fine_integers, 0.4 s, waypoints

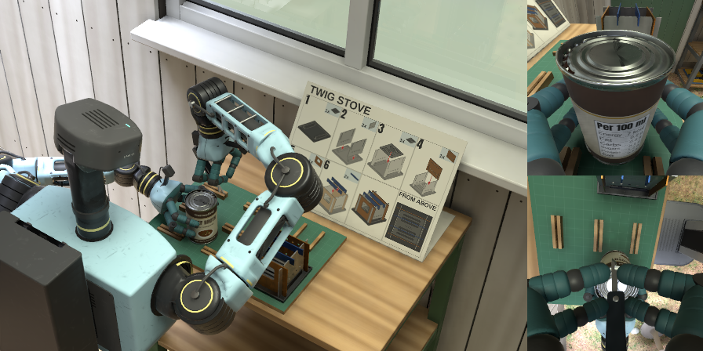R 424 -12 195, -1 -14 -99, -99 -10 3, 4, tips 19 -11 106, 19 9 105, -19 15 108, -19 -13 108. L 414 38 66, 7 -96 -25, -100 -7 0, 64, tips 19 40 131, 19 -40 131, -19 -42 132, -19 42 131. Base. Camera -690 -845 1415, 64 41 -65, 56 -83 2
42370,-1225,19480,22441,-20262,1280,415,1859,-1120,10624,1857,914,10464,-1857,1483,10797,-1857,-1314,10760,41420,3771,6611,14546,-13564,11218,6391,1856,3988,13097,1857,-4023,13105,-1857,-4152,13153,-1857,4207,13070,0,0,0

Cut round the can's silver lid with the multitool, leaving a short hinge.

45017,-13876,19164,20048,-21789,1761,389,1859,-1133,10634,1857,941,10408,-1857,880,10397,-1857,-679,10333,41458,3765,6454,14572,-13556,11193,4921,1843,2991,13012,1957,-2403,12978,-1757,-2642,13053,-1757,2605,12968,5,4,-2
